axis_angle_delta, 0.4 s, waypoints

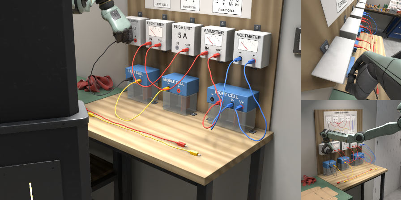R 746 -405 260, 47 -18 -87, -84 -40 -37, 0, tips 22 42 129, 24 68 132, 8 54 76, -14 52 68. Base. Camera -955 -41 592, 91 -26 -33, -27 -96 0

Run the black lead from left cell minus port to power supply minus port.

position: 0.7 -1.1 0.1; rotation: -0.81 -0.42 0.40 1.2; gripper: 0.0; thumb: 0.7 2.8 -1.8; index: 0.7 -2.7 -2.0; middle: 0.0 0.1 -0.1; ring: 0.0 0.0 0.0
base: 0.0 0.0 0.0
